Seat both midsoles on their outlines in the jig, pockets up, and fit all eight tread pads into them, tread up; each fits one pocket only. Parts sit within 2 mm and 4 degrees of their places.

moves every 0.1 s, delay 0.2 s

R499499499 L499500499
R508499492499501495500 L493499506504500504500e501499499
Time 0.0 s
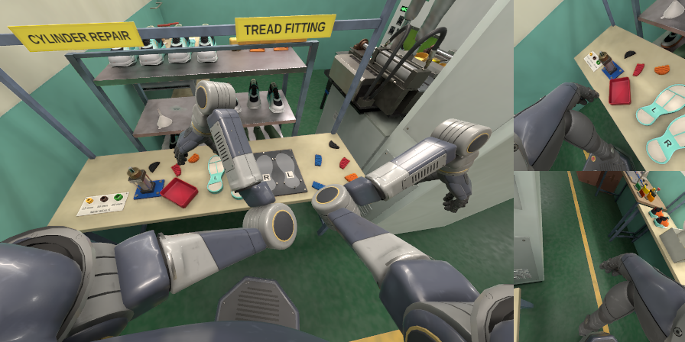C552 R634616322496599516587512451096t515488623i521606624m504606625r487607622l472604602e549599300 L454601349510599510599490499096t515512623i521394624m504394625r487393622l472396602e506591285

R521498481497504488500 L483498518509499509500e500501500
R528498476496505483500 L478497525512499513500e494508502
R529499478497504482500 L478497526513499514500
R526499481497503482500 L479498526514500514500
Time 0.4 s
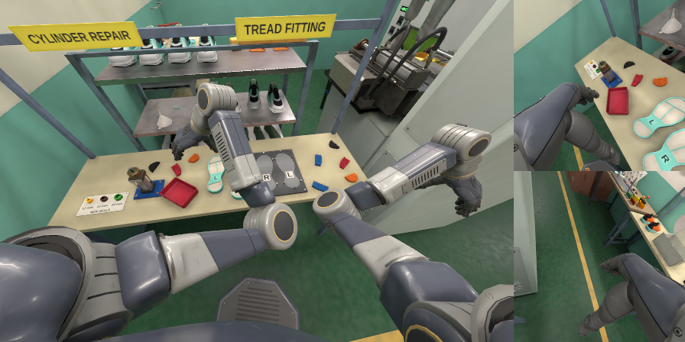C552 R643615316511599512585497447096t515488623i521606624m504606625r487607622l472604602e550604297 L448601357498598521600502500096t515512623i521394624m504394625r487393622l472396602e505592285

R524500482497503481500 L480499525514501513500
R521500485499502481500 L481498523514501513500
R519500488500501481500 L482498522514501514500
R517501491500500481500 L483499521514502514500
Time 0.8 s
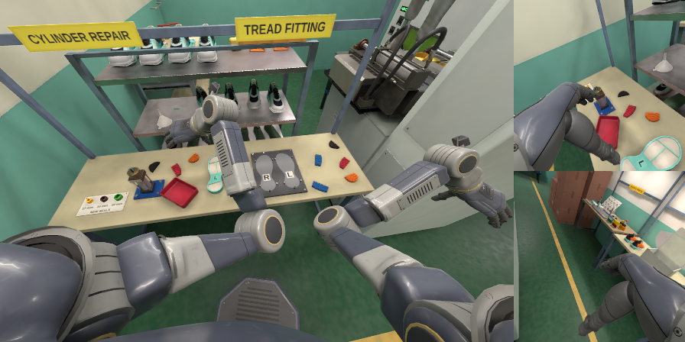C552 R655615308539592507578472445096t515488623i521606624m504606625r487607622l472604602e551613288 L439600369479589541598522502096t515512623i521394624m504394625r487393622l472396602e499601285

R515502494500499481500 L485499521514502513500
R513503496501499481500 L486499520513503513500
R511503498502498481500 L487498519513503513500
R509503500502496482500 L487499517513504513500
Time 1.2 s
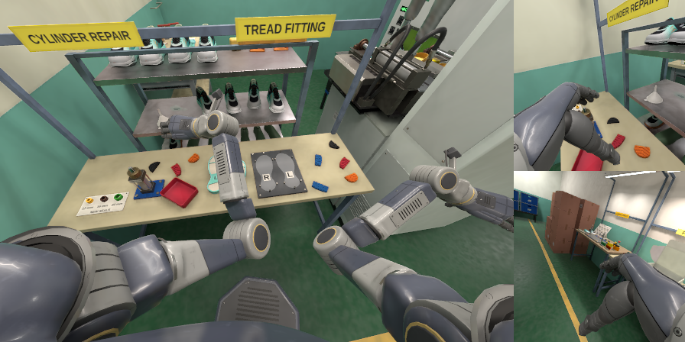C552 R663616306560579507569453445096t515488623i521606624m504606625r487607622l472604602e551620280 L432599379465575556592539505096t515512623i521394624m504394625r487393622l472396602e493608284

R507504503501495483500 L488499516513505513500
R505504505501493484500 L489499515513506512500
R503505507502491486500 L490499514512507512500
R501506509502490487500 L491499513511508512500
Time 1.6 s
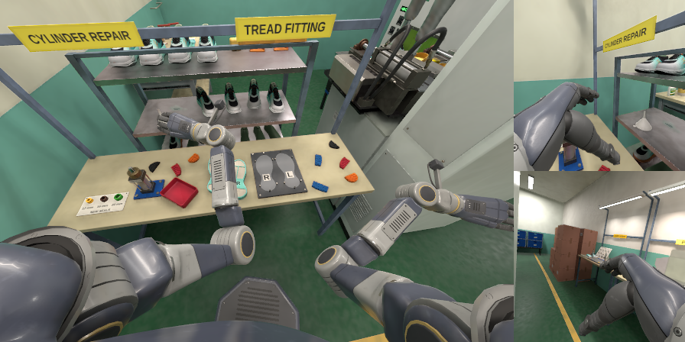C552 R668617307580558515556435449096t515488623i521606624m504606625r487607622l472604602e552627266 L427597389456552573582557508096t515512623i521394624m504394625r487393622l472396602e481618281

R499506511502489488500 L491499512511509511500
R498506513502487489500 L492499510510509511500
R496507515502485491500 L493498509510510511500
R494508516502484492500 L494498508509511510500
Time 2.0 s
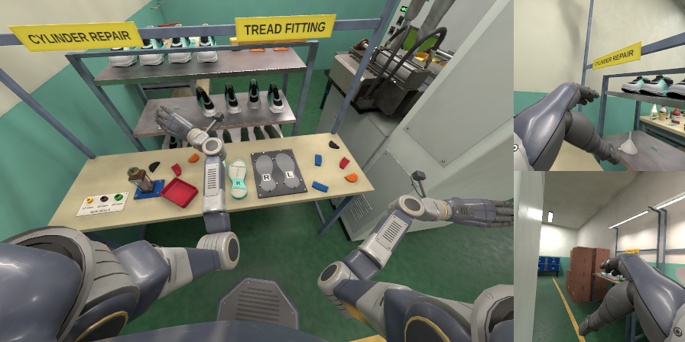C552 R668619312585544528552427456096t515488623i521606624m504606625r487607622l472604602e553629260 L423596394458534584573568509096t515512623i521394624m504394625r487393622l472396602e473622280

R492507517502484493500 L494499506508511509500
R490507517501484495500 L495499505506511509500
R489506517501484496500 L496499504505512508500
R487506517501484498500 L497499502503512507500
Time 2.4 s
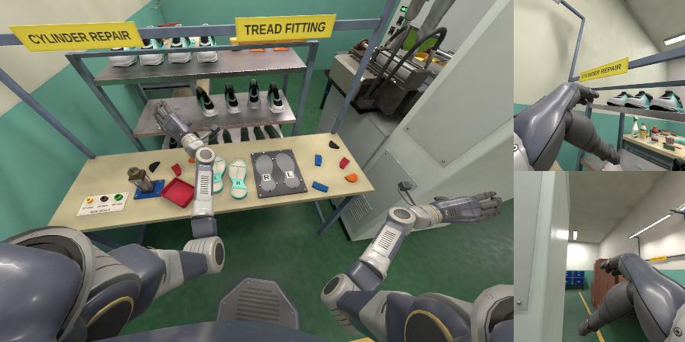C552 R666622321580534549553422467096t515488623i521606624m504606625r487607622l472604602e554631253 L422595399469517593563578507096t515512623i521394624m504394625r487393622l472396602e463626278

R486506516501484499500 L497499501502511506500
R484505516500485501500 L498498500501511506500
R482506516500485503500 L499499498499511505500
R480504517500485503500 L499498497497511504500
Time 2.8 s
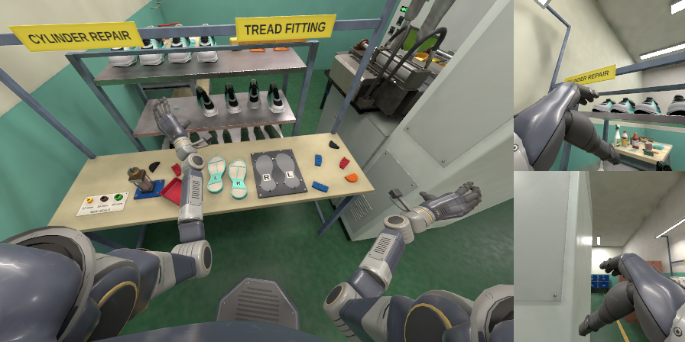C552 R660625330567532567557420480096t515488623i521606624m504606625r487607622l472604602e554632248 L421595400484511598555584499096t515512623i521394624m504394625r487393622l472396602e454628275

R479504516499485504500 L500499496496511503500
R477503516499486506500 L501499495494511503500
R475501516498487506500 L502500494493510502500
R473499516497488506500 L501500493492509501500
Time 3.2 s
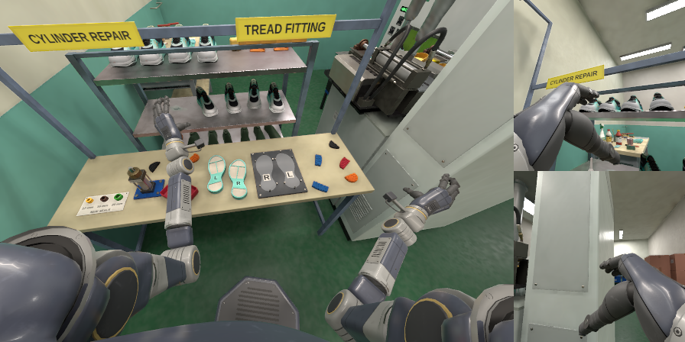C552 R650628338548536580565424495096t515488623i521606624m504606625r487607622l472604602e554632244 L422595400500516599548587486096t515512623i521394624m504394625r487393622l472396602e447629272

R471498515497489507500 L502500492491508500500
R468496515496489507500 L502502491490506500500
R466494515496490507500 L503502490489505499500
R464492515495491508500 L504502489487505498500
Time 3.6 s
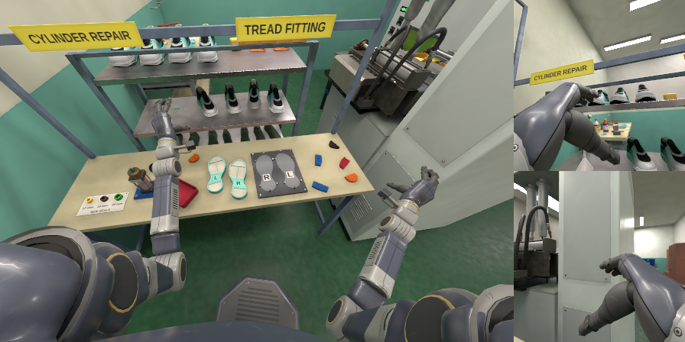C552 R635628347527545585572432513096t515488623i521606624m504606625r487607622l472604602e554632240 L424597396513531594543584466096t515512623i521394624m504394625r487393622l472396602e437630267

R462491516494492508500 L504503489486504498500
R461489515493493508500 L504504489485503497500
R461488514493494508500 L504504488485502496500
R461486514493495508500 L505503487484501496500
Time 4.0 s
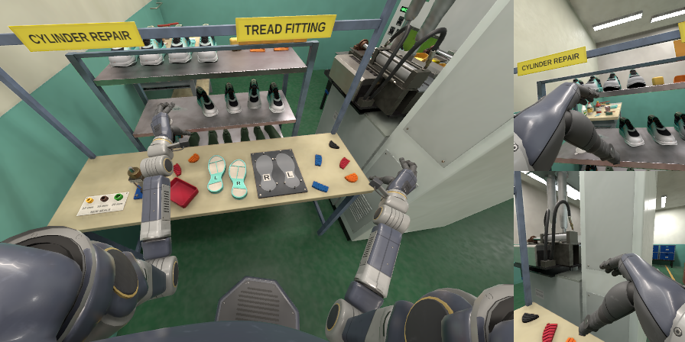C552 R621626353513554583577442526096t515488623i521606624m504606625r487607622l472604602e553632239 L425599392519547586543575449096t515512623i521394624m504394625r487393622l472396602e434630265

R462486514493496508500 L505503487484500496500
R464485514493498508500 L506503487484499496500
R465484514493499508500 L506504487484497496500
R466484514492499508500 L506504486483496496500
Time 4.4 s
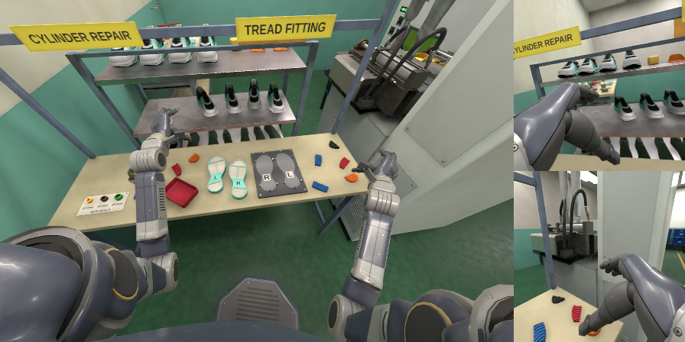C552 R601619360499564577582457537096t515488623i521606624m504606625r487607622l472604602e555632244 L428602386524567570548555431096t515512623i521394624m504394625r487393622l472396602e434629269

R467483513492500508500 L507504486483495495500
R468482513492502508500 L507503486484494495500
R469481512492503508500 L507503486484493495500
R478485508494502506500 L505502489487495496500
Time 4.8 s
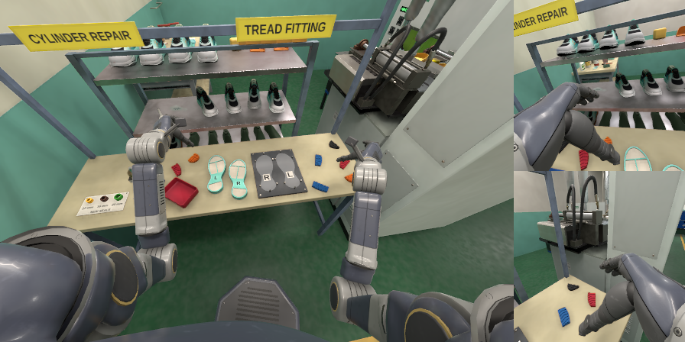C552 R586612366491572569587472540096t515488623i521606624m504606625r487607622l472604602e558630257 L431604379524581554557533425096t515512623i521394624m504394625r487393622l472396602e432627275

R491493503497501503500
hold
L501499498500500501500
hold
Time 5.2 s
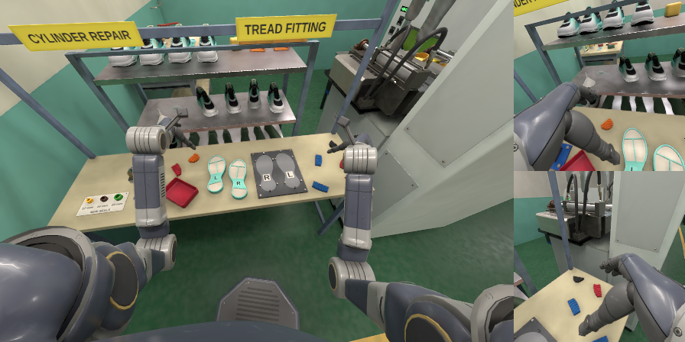C552 R580608368489575565589479540096t515488623i521606624m504606625r487607622l472604602e559627264 L432605376525586545561522424096t515512623i521394624m504394625r487393622l472396602e431625279

L501500499500500500500
hold
R500500499
L500499499
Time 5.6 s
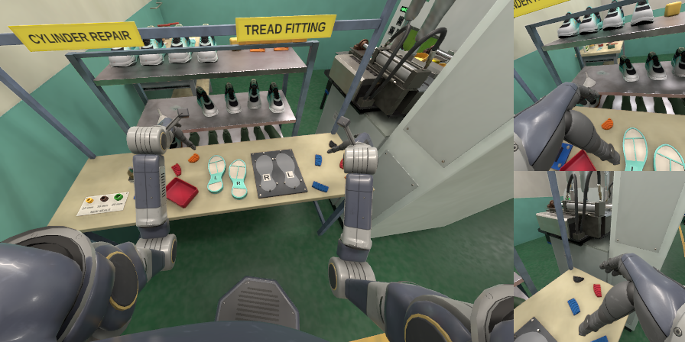C552 R580609369489575565589479540096t515488623i521606624m504606625r487607622l472604602e559627264 L432605376525586545561522424096t515512623i521394624m504394625r487393622l472396602e431625279

R500499498
hold
hold
hold
R501502499 L500502499
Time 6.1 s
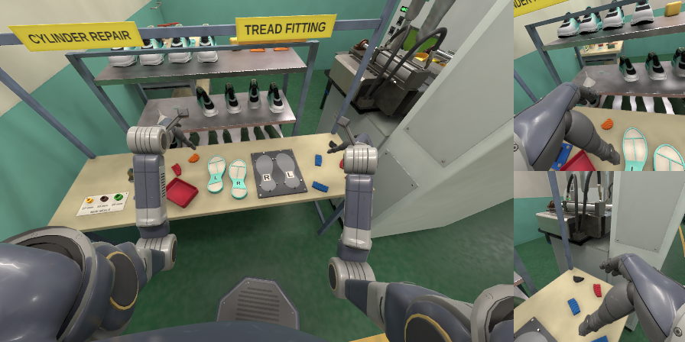C552 R580608368489575565589479540096t515488623i521606624m504606625r487607622l472604602e559627264 L432605376525586545561522424096t515512623i521394624m504394625r487393622l472396602e431625279

R501509499e502509500 L500509499e498508500
R500518498e502518500 L500517498e498517500
R500523499e501522499 L500523498e500522500
R500523499e500521499 L500524499e501522498
R500522499e500520500 L500522499e500521500
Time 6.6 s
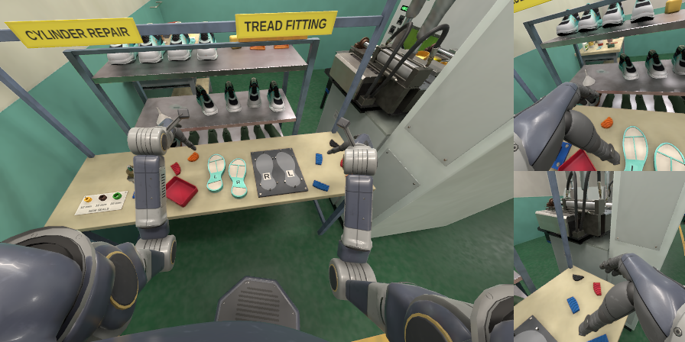C552 R580610368489575565589479540096t515488623i521606624m504606625r487607622l472604602e559629264 L432606376525586545561522424096t515512623i521394624m504394625r487393622l472396602e431626278

R500517499e500520503 L500517499e499519503
R500509499e501515505 L501509499e498514506
hold
hold
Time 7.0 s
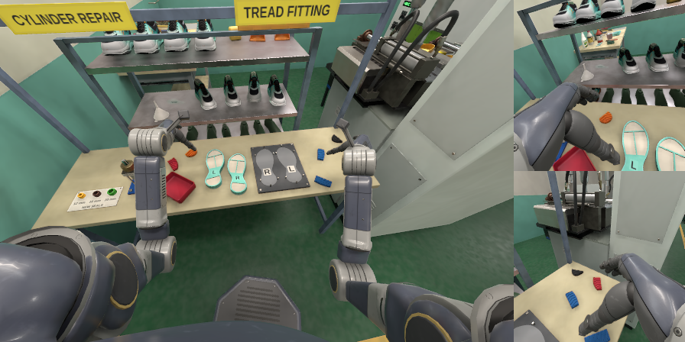C552 R580610368489575565589479540096t515488623i521606624m504606625r487607622l472604602e559628264 L432606376524586545561522424096t515512623i521394624m504394625r487393622l472396602e431625278

R501500498
hold
hold
hold
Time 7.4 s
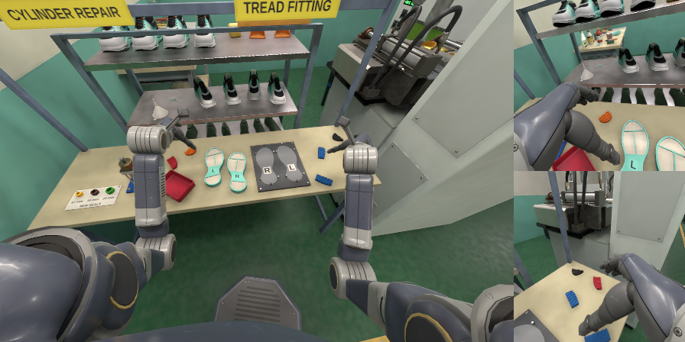C552 R580608368489575565589479540096t515488623i521606624m504606625r487607622l472604602e559627264 L432605376525586545561522424096t515512623i521394624m504394625r487393622l472396602e431625279

Ri501500500r500492501l500499501
Ri502500500m501500500r500462496l502480507
Ri502500500m502500500r502438471l505448498
Rm502500500r502448450l507438471
Rr503476452l505461452
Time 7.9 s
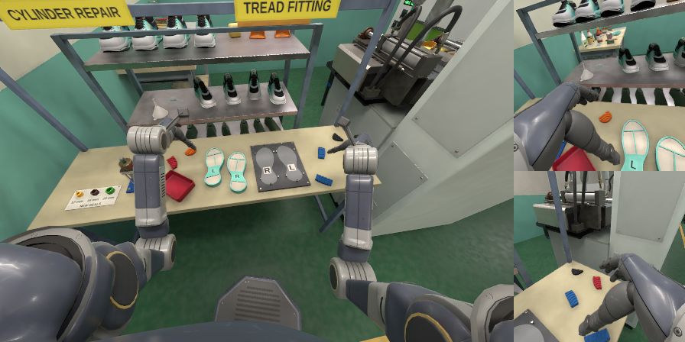C552 R580609368489575565589479540096t515488623i523605624m505606625r487579621l473590608e559627264 L432605376525586545561522424096t515512623i521394624m504394625r487393622l472396602e431625279

Rl502488465
Rl500501484
hold
Rr500500499l500501497 B501502501
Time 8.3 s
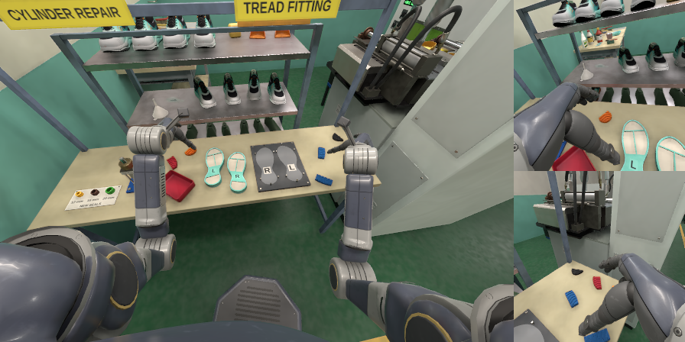C552 R580609368489575565589479540096t515488623i523606624m506606625r490540567l479538563e559627264 L432605376525586545561522424096t515512623i521394624m504394625r487393622l472396602e431625279

B504510505
B507521511
B511531516
B514541521
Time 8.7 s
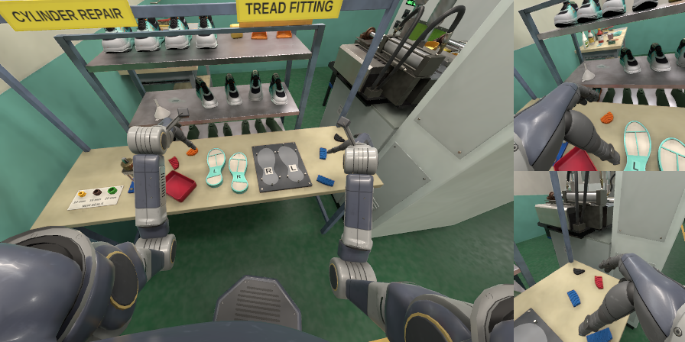C552 R579609369488575565589480540096t515488623i523606624m506606625r490540566l478539560e557627265 L432604377524586545561523424096t515512623i521394624m504394625r487393622l472396602e428625280

B517549525
B519555528
L499499498 B520558530
B520560531
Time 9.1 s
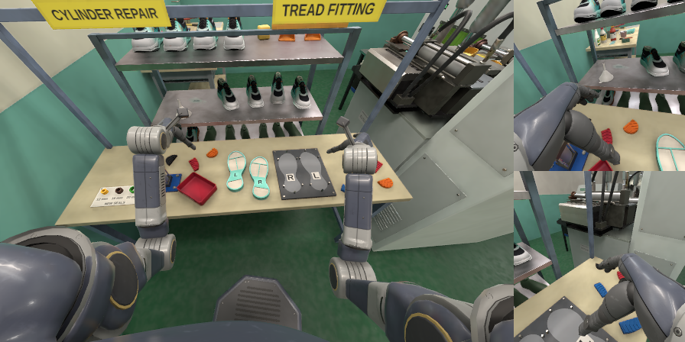C552 R580609369489575565589479540096t515488623i523606624m506606625r490540566l478539560e562627262 L432605377524586545561522424096t515512623i521394624m504394625r487393622l472396602e434625278

B520561531
B520560530
B519556529
B517550526
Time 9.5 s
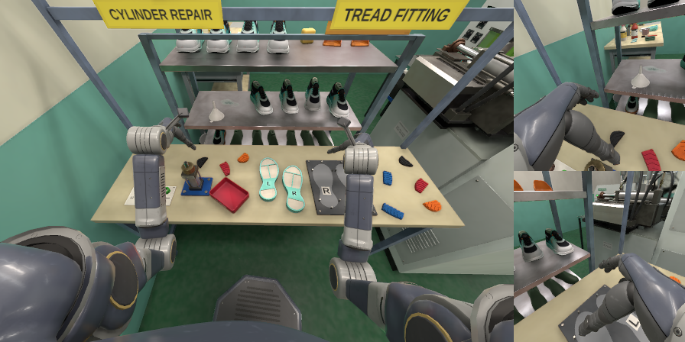C552 R580609368489575565589479540096t515488623i523606624m506606625r490540566l478539560e563627262 L432605376524586545561522424096t515512623i521394624m504394625r487393622l472396602e434625278

B514542522
B512534517
B509524513
B505514507
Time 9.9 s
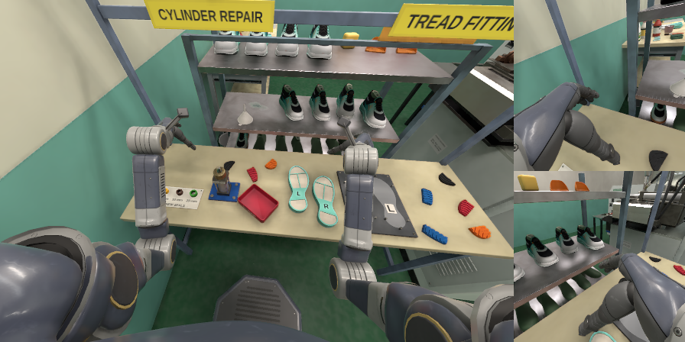C552 R581609368489575565589479540096t515488623i523606624m506606625r490540566l478539560e561627263 L433605376525586545561522424096t515512623i521394624m504394625r487393622l472396602e432625278

hold
hold
hold
hold
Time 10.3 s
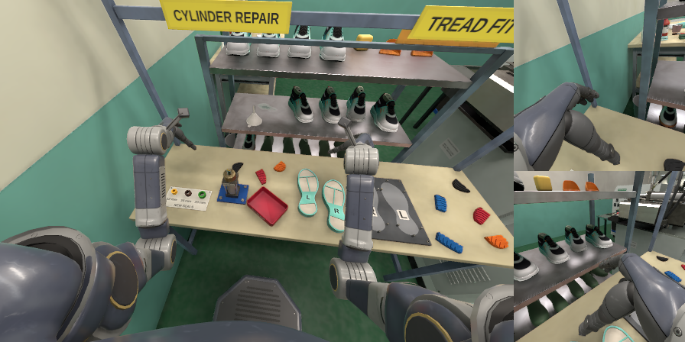C552 R581609368489575565589479540096t515488623i523606624m506606625r490540566l478539560e560628264 L433605376525586545561522424096t515512623i521394624m504394625r487393622l472396602e431625279

hold
hold
hold
hold
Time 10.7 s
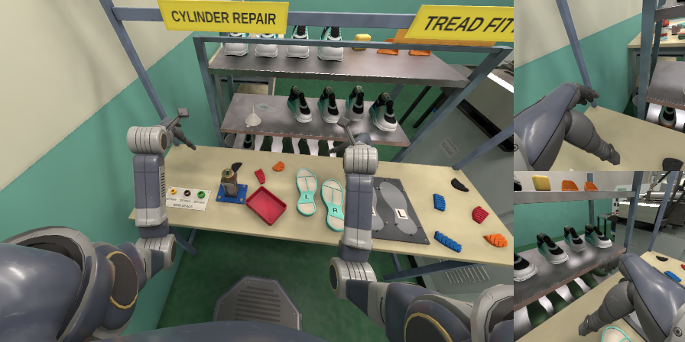C552 R580609368489575565589479540096t515488623i523606624m506606625r490540566l478539560e559627264 L432605376525586545561522424096t515512623i521394624m504394625r487393622l472396602e431625279

hold
hold
R485510486497506501500t500506501i500490501m500493500
R470520473494513502500t500512501i500485501m500488500
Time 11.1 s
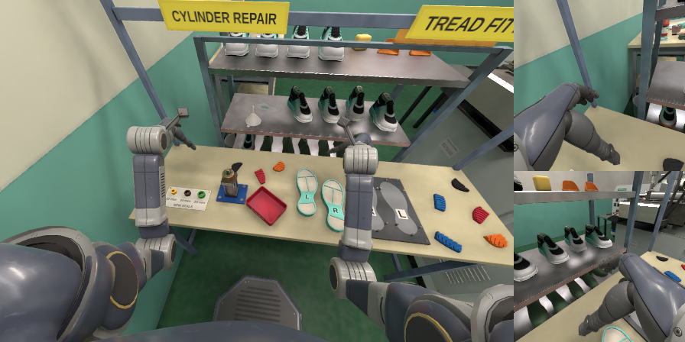C552 R580609368489575565589479540096t515488623i523606624m506606625r490540566l478539560e559627264 L432605376525586545561522424096t515512623i521394624m504394625r487393622l472396602e430625279

R465524469493515502500t500512501m500488500
R466526469493515503500t500506500m500495500
R469532472493515504500t500505500m500495500
R474538476493515504500t500504500i500498500m500498500l501500499
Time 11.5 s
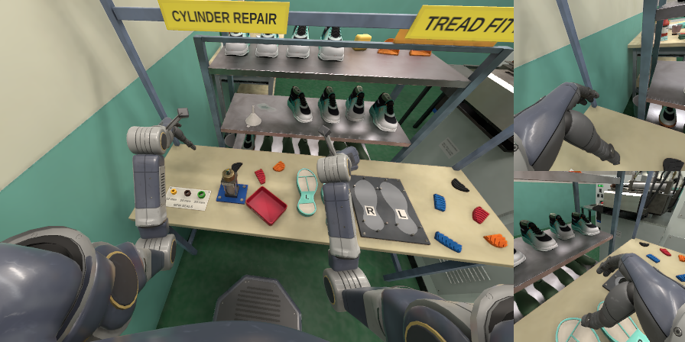C552 R567619356499581559596485522077t515500624i523591625m506594625r490540566l478539560e555630258 L432605376525586545561522424096t515512623i521394624m504394625r487393622l472396602e431625279

R479542481494514504500t500510501i500494501m500495500r500500498l501500498
R483545484494514504500t500501500i501500500m500498500r499500500l501500500
R487548488494514505500r500500501
R490548491494514505500r500500501l500500501
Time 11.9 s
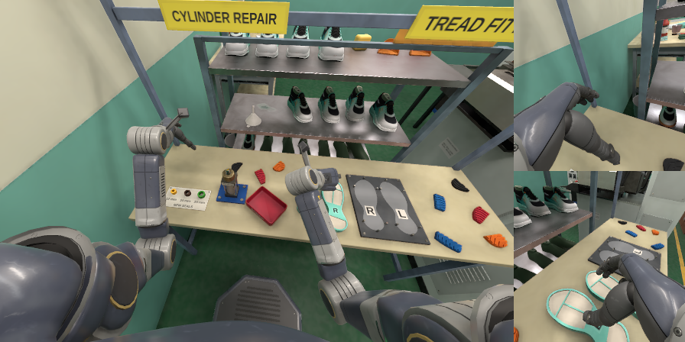C552 R557637348506586551600492501066t515507625i523587626m506590625r490540565l479539559e552630255 L432605376525586545561522424096t515512623i521394624m504394625r487393622l472396602e431625279

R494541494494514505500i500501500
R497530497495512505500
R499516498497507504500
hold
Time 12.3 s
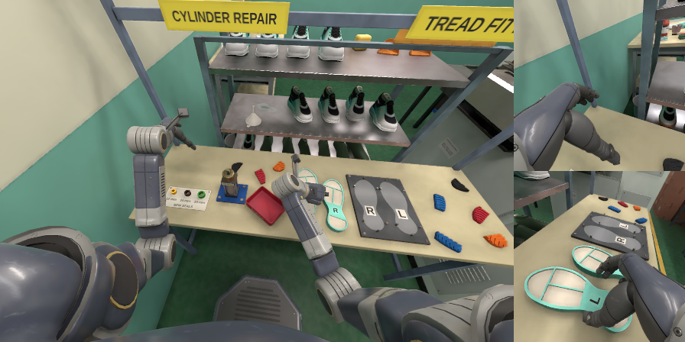C552 R554656345509590542598499481071t515504624i524590625m506590625r490540566l479539560e550630258 L432605376525586545561522424096t515512623i521394624m504394625r487393622l472396602e431625279

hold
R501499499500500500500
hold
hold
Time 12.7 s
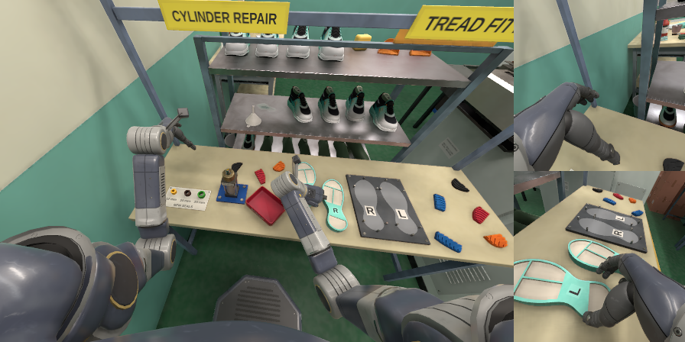C552 R554657345509591541598500479071t515504624i524590625m506590625r490540566l479539560e550630259 L432605376525586545561522424096t515512623i521394624m504394625r487393622l472396602e431625279

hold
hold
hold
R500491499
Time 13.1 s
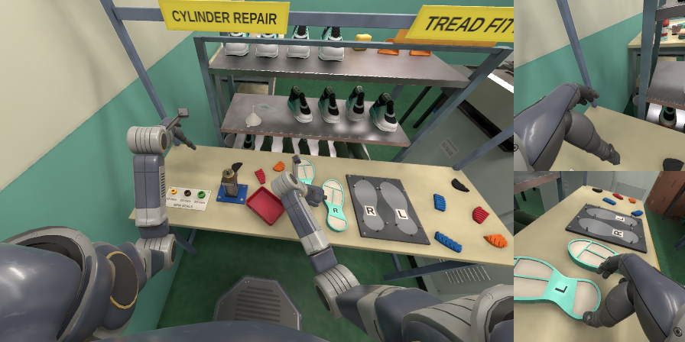C552 R554657345509591541598500479071t515504624i524590625m506590625r490540566l479539560e550630258 L432605376525586545561522424096t515512623i521394624m504394625r487393622l472396602e431625279

R500483499
R500480499
R501483502
R502497517
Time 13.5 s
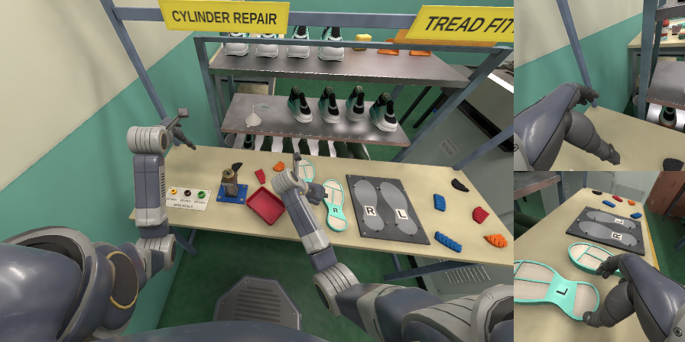C552 R554652345509591541598500479071t515504624i524590625m506590625r490540566l479539560e550629259 L432605376525586545561522424096t515512623i521394624m504394625r487393622l472396602e431625279

R503512531501499500500
R502519530502498500500
R502518521
R501510510
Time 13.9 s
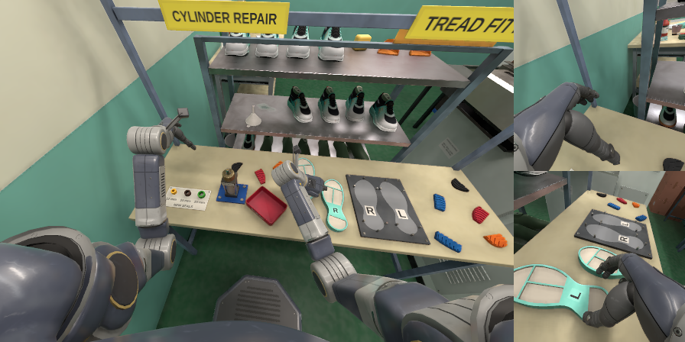C552 R555654355508591542598500480071t515504624i524590625m506590625r490540566l479539560e548627267 L432605376525586545561522424096t515512623i521394624m504394625r487393622l472396602e431625279

hold
hold
R501500499
R501501501
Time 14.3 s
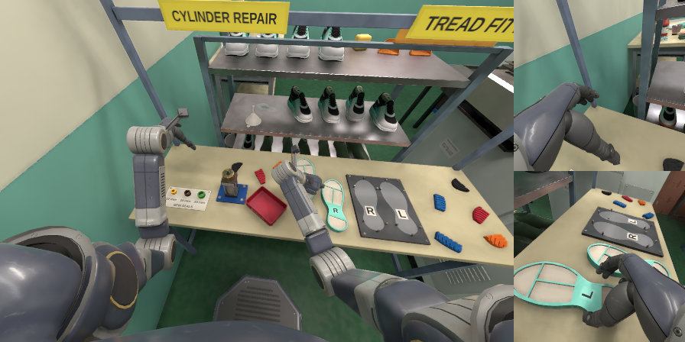C552 R555657358508590542598500481071t515504624i524590625m506590625r490540566l479539560e548626269 L432605376525586545561522424096t515512623i521394624m504394625r487393622l472396602e431625279

R502502509
R503504516501500500500
R503510512
R501515504
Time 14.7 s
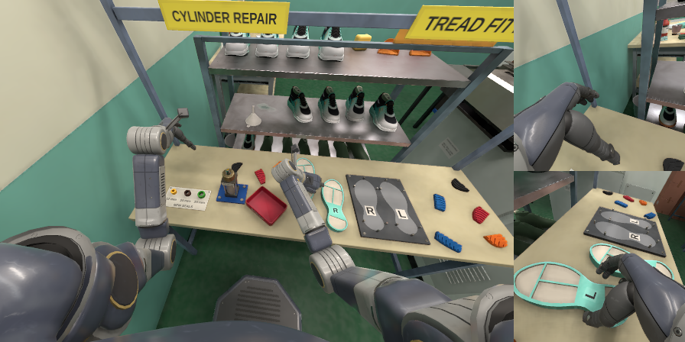C552 R555658361508590543598500481071t515504624i524590625m506590625r490540566l479539560e548625270 L432605376525586545561522424096t515512623i521394624m504394625r487393622l472396602e431625279

R500515499
R500512498
R501507498
hold
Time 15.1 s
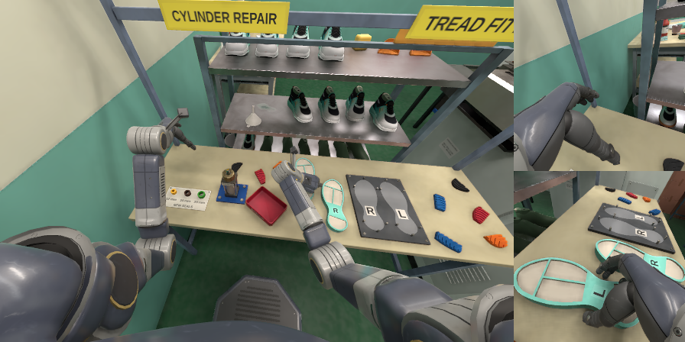C552 R556665363508590543598500481071t515504624i524590625m506590625r490540566l479539560e548624272 L432605376525586545561522424096t515512623i521394624m504394625r487393622l472396602e431625279

hold
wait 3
R500498499
hold
hold
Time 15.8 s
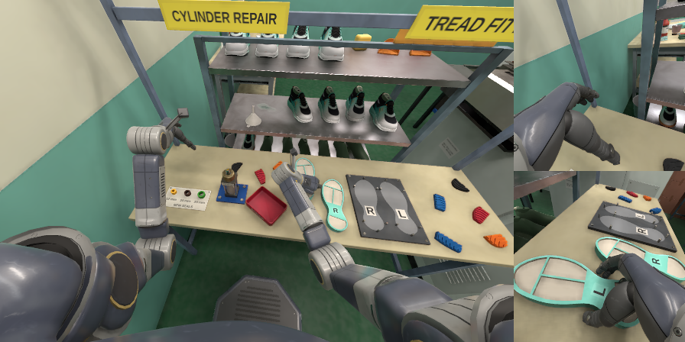C552 R556665363508590543598500481071t515504624i524590625m506590625r490540566l479539560e548624271 L432605376525586545561522424096t515512623i521394624m504394625r487393622l472396602e431625279

hold
Rt500505500i500495500m500495500
hold
Rt500505500i500495500m500495500
Rt500505500i500495500m500495500
Ri500495500m500495500
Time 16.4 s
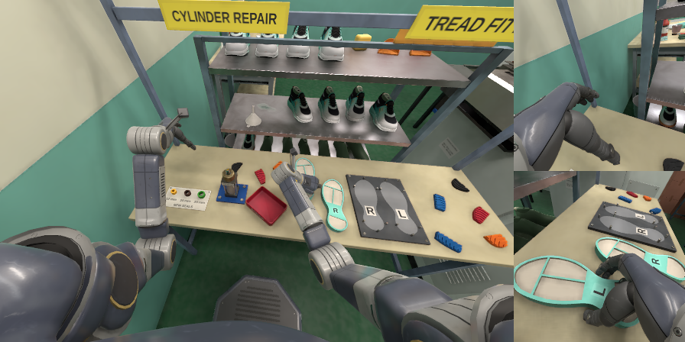C552 R556665363508590543598500481063t515508624i524586625m506585625r490540566l479539560e548624272 L432605376525586545561522424096t515512623i521394624m504394625r487393622l472396602e431625279

Rt500504500i500495500m500495500
Rt500499500i499500500m500495500
Ri500501500m500495500
Rt500507500i500497500m500498500
